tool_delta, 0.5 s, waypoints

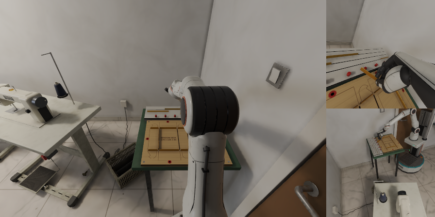R 172 584 707, 0 100 0, 80 0 60, 0, tips 22 58 175, 33 77 177, 8 76 176, -14 61 79, -31 60 72. Base. Head -23 36. Camera 1473, 0 59 81, 100 0 0

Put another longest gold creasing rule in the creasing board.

R415421502500497565500t501513495i499495498m500494497r499500500l501500500 B500500500
